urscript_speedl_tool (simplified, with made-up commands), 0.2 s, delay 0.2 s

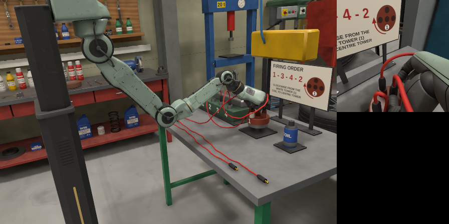R 430 442 1244, 31 84 43, 82 -1 -57, 4, tips 20 39 129, 24 70 133, 8 55 75, -14 52 67. Base. Camera 575, -3 32 95, 100 8 0

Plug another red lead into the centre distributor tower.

speedl(in_tool([-0.017, 0.003, 0.027, 0.12, -0.03, 0.02]), a=5)
rq_move(255)
set_thumb([0.001, 0.025, -0.015])
set_index([0.005, -0.020, -0.020])
set_middle([0.000, 0.000, 0.000])
set_ring([0.000, 0.000, 0.000])
set_base([0.000, 0.000, 0.00])
